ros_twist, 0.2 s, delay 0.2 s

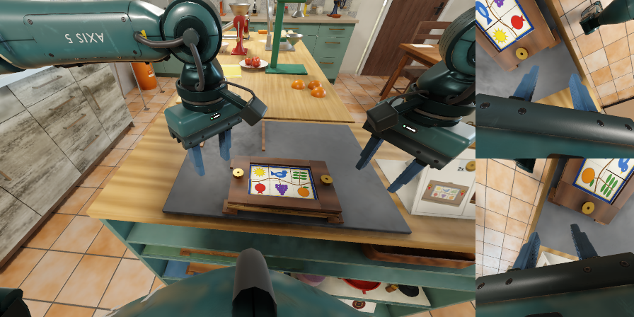R 352 -235 153, 2 0 -100, 83 56 2, 51. L 364 69 156, 1 0 -100, -71 70 -1, 50. Base. Camera 111 5 405, 73 4 -69, 6 -100 0

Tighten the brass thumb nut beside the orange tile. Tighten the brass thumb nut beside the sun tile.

right_twist: {linear: {x: -0.002, y: 0.000, z: 0.008}, angular: {x: 0.00, y: 0.00, z: 0.00}}
right_gripper: {position: 0.051}
left_twist: {linear: {x: -0.003, y: 0.000, z: 0.012}, angular: {x: 0.00, y: 0.00, z: 0.00}}
left_gripper: {position: 0.050}
cmd_vel: {linear: {x: 0.000, y: 0.000}, angular: {z: 0.00}}
